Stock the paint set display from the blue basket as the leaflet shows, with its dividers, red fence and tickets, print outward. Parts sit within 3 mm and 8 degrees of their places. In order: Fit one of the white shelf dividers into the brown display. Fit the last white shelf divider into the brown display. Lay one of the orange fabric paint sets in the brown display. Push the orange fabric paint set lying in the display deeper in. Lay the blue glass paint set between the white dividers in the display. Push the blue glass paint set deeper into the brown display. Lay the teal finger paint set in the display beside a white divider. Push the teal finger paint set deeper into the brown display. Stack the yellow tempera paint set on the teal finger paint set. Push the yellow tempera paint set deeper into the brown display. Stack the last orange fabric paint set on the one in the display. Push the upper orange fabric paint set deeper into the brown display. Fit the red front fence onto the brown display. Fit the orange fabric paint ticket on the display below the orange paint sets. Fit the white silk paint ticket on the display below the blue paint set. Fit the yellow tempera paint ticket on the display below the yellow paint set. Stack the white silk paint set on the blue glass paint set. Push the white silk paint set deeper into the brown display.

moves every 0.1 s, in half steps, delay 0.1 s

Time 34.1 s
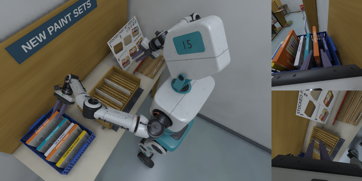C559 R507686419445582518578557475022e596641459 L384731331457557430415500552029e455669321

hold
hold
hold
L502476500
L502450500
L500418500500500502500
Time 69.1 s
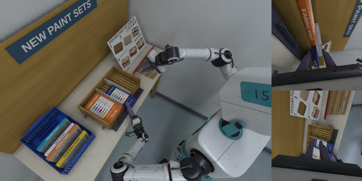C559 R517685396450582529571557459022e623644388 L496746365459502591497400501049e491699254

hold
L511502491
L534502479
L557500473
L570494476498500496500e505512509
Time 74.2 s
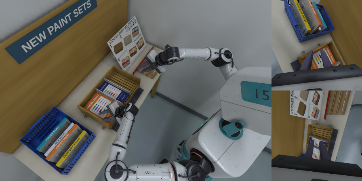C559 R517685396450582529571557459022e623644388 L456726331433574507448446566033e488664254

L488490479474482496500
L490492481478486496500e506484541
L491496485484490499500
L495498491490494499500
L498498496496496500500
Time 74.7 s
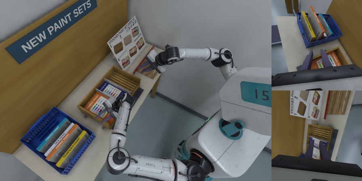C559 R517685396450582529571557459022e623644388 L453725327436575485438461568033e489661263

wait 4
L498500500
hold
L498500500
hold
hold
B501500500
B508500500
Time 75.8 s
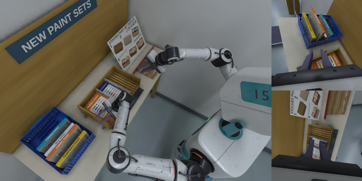C559 R517685396450582529571557459022e623644388 L453724327436575485438461568033e489661264

B521500500
L498504504 B536500500
B548500501
B556500501
B558500500
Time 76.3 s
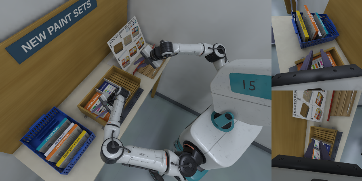C559 R506685410450582529571558459022e610644404 L442725340436575485438461568033e477661279

B556500500
B550500501
B540500501
B527500500
B512500500
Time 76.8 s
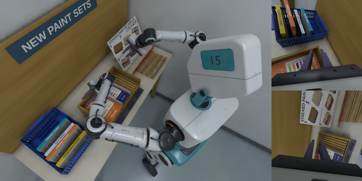C559 R489685431450582528571557459022e595644424 L425725362436575484437461568033e461661299

hold
hold
hold
hold
hold
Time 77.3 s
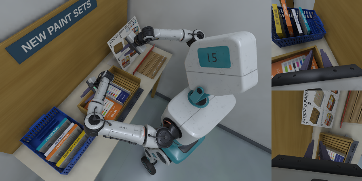C559 R488685432450582529571557459022e595644424 L425725362436575484438461568033e461661299

hold
L489502487492496499500
L476506472484490497500
L465512461478484496500
L456512450472482496500
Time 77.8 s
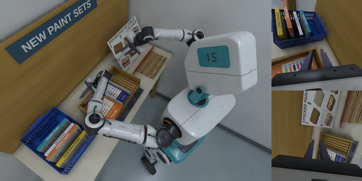C559 R488685432450582529571557459022e595644424 L421725358438574475434467567033e461662302

L454512448468480495500
L454510448470480495500
L454510448470480495500
L454510450470482495500
L462508458474484496500
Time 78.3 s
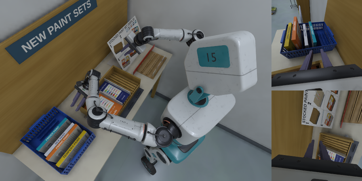C559 R488685432450582529571557459022e595644424 L408729344450566444420489559033e463667313

L469506465478486496500
L478502476486492499500
L487502485492496501500
L495500493496498502500
L498500498
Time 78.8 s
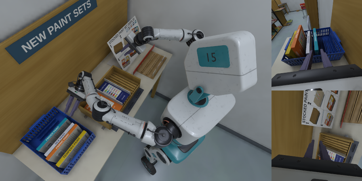C559 R488685432450582529571557459022e595644424 L402730337457558430415500552033e466672320

hold
hold
hold
hold
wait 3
L495514488
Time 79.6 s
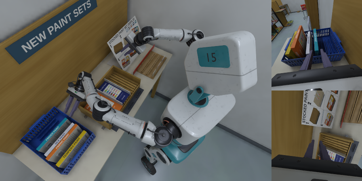C559 R488685432450582529571557459022e595644424 L402730337457557430415500552033e466672320

L488528477e495504486
L483536468
L479534466
L479532464
L481528468502502498500
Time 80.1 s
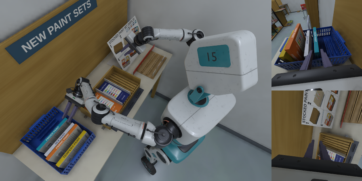C559 R488685432450582529571557459022e595644424 L398738328457557430415500552033e464675315

L484520476
L489512485500500500500
L495506493
L498502498
hold
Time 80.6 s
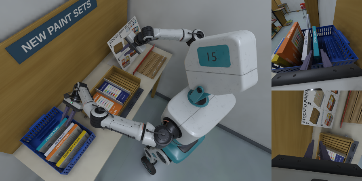C559 R488685432450582529571557459022e595644424 L395741325457558431415500552033e463676313

L500500500500500500483
hold
hold
hold
hold
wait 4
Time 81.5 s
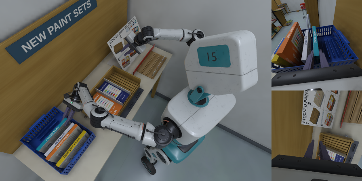C559 R488685432450582529571557459022e595644424 L395742325457558431415500552021e463676313

L500500500500500500495
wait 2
L500474500
L500446500
L500416498
L502400500500500502500
L503394506502502502500e502444480
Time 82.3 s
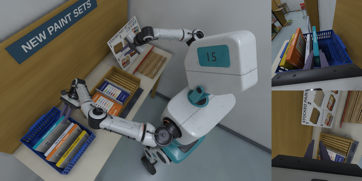C559 R488685432450582529571557459022e595644424 L395726325457559432415499553021e462668309

L505400514506506503500e504442480
L510420527514512505500e503448468
L514442541521516508500
L518462548525518508500
L517474552527520508500
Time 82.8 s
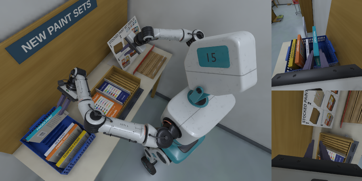C559 R488685432450582529571557459022e595644424 L398707333447567448422486562021e462656299

L517478552527520510500
L518476550527520508500
L518476550525520508500
L518476550525520508500
L516480544521516508500
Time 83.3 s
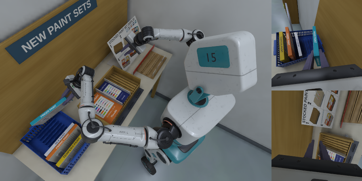C559 R488685432450582529571557459022e595644424 L403701347434572479438463569021e462654288

L513482533518512506500
L510486523514510505500
L507490515508506505500
hold
hold
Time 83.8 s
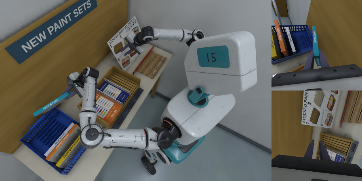C559 R488685432450582529571557459022e595644424 L405698353430571492444453569021e462655284

L500500500500500502500
L500498500
B498500500
B490500500
B476500499
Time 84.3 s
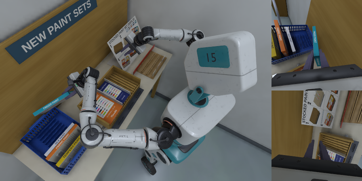C559 R489685431450582528571557459022e596644423 L406698352430571492444454569021e463655283

B462500498
B452500498
B449500499
B454500499
B466500499
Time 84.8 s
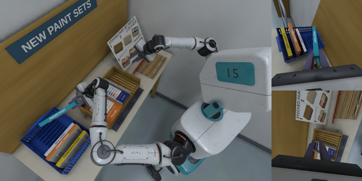C559 R505684412450582529571558459022e611644404 L421697334430571492445453569021e478655265

B483500499
hold
hold
hold
hold
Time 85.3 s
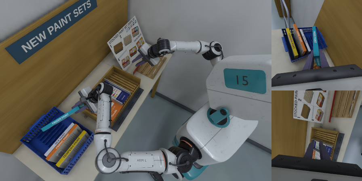C559 R507685410451582529571557459022e614644401 L423698331430571492445454569021e480655262

hold
hold
L502500504
L517504518506506503500
L533508535514512505500
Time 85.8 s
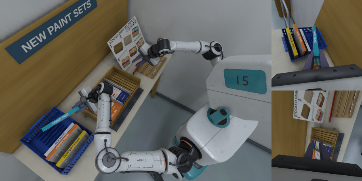C559 R507685409450582529571557459022e614644400 L425698333430571495446452569021e480655262

L547512554521516508500
L556516567527518508500
L562520572527520508500
L564518572527522508500e498510500
L566518572529522509500e498510502
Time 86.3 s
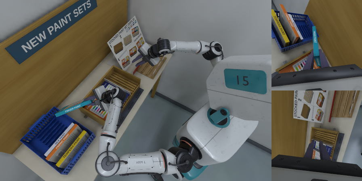C559 R507685409450582529571557459022e614644400 L440703350427563524463432563021e479659260

L566516572530522507500
L566520570528522506500
L568518566527520508500
L573522563527520508500
L575522559529522509500e496526524
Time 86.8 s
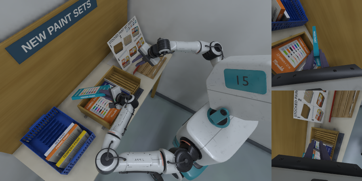C559 R507685409450582529571557459022e614644400 L459709369430547554479415548021e478665264

L578526553527522508500e496530526
L582528548527520508500e497536536
L584530544527520508500
L587530542527520508500
L587532536526520506500
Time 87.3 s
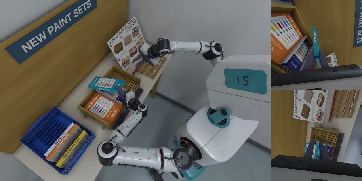C559 R507685409450582529571557459022e614644400 L481717382441525576494404527021e478677274

L588532532526520506500e512554549
L586532528525518508500e515556552
L586534526523518508500e522562550
L578530521520516506500e524556544
L567524518518514506500e523546538
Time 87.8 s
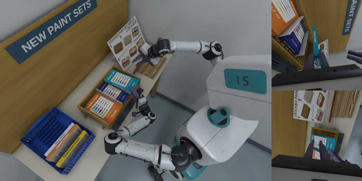C559 R507685409450582529571557459022e614644400 L505727390454504589502400505021e483693287

L547518512514510505500e518532528
L530510507508506503500
L514502503
hold
hold
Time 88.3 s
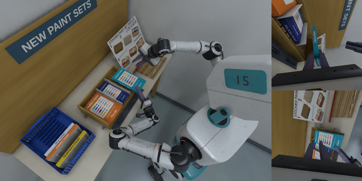C559 R507685409450582529571557459022e614644400 L512730392458498591504400499021e485697292

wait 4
L498498500
L498498502
hold
L500498500
hold
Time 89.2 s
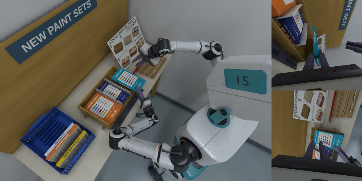C559 R507685409450582529571557459022e614644400 L512730392458498591504400500021e485697292

hold
L500504500504502500500
L500510500506502501500
L500520500
L500528500
L500532500
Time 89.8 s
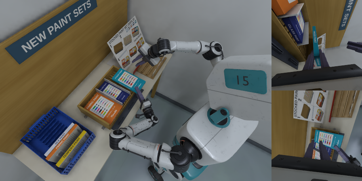C559 R507685409450582529571557459022e614644400 L512734392459496591503400497021e486700291

L500534500
L500540500498502496500e508514505
L500544500497502492500e506510505
L500536500497500492500
L500526498497498494500
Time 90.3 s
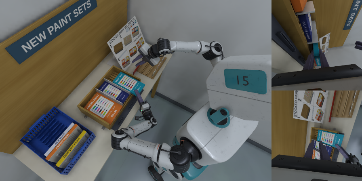C559 R507685409450582529571557459022e614644400 L512745392460501591498400500021e488704292

L500512500
hold
hold
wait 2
L500498500502502500529
hold
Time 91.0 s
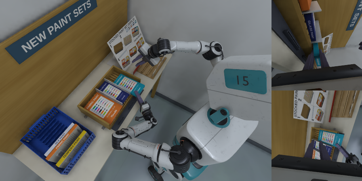C559 R507685409450582529571557459022e614644400 L512747392460503591496400501021e488705292

hold
hold
hold
L500502498
L513502491
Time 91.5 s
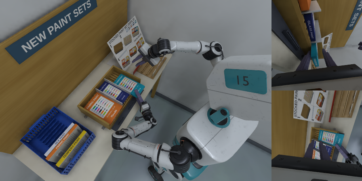C559 R507685409450582529571557459022e614644400 L512747392460502592497400500050e488705292

L534502479
L554498475
L568492476498498498500e520522522
L562482498495498493500e519510532
L538474527491500489500e511492531
